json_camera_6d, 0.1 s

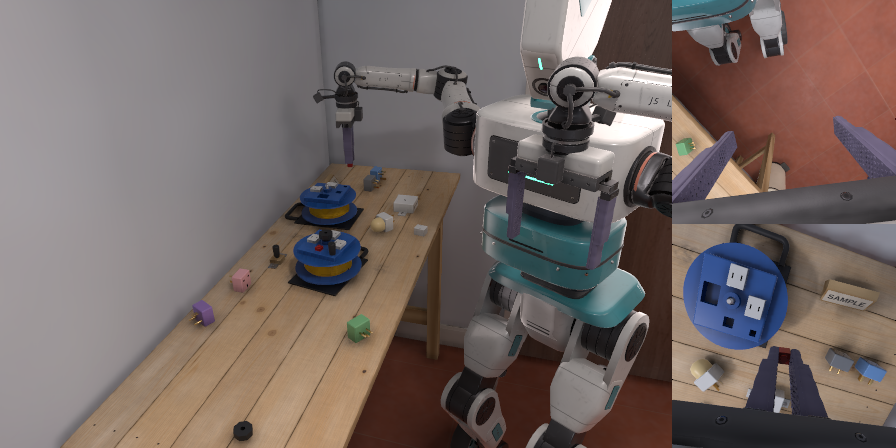R 42 -204 1722, 6 88 47, 19 -48 86, 15. L 346 32 893, 6 88 47, 65 32 -69, 128. Base. Camera 794, -7 -88 -47
{"right": {"position": [0.042, -0.204, 1.722], "rotation": [-0.980, -0.036, 0.196, 0.189, -0.477, 0.858], "gripper": 0.015}, "left": {"position": [0.346, 0.032, 0.893], "rotation": [0.755, -0.350, 0.555, 0.653, 0.318, -0.688], "gripper": 0.128}, "base": [0.000, 0.000, 0.000]}

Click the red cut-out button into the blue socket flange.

{"right": {"position": [0.023, -0.187, 1.683], "rotation": [-0.964, -0.067, 0.256, 0.257, -0.467, 0.846], "gripper": 0.000}, "left": {"position": [0.346, 0.032, 0.893], "rotation": [0.755, -0.351, 0.555, 0.653, 0.318, -0.687], "gripper": 0.128}, "base": [0.000, 0.000, 0.000]}
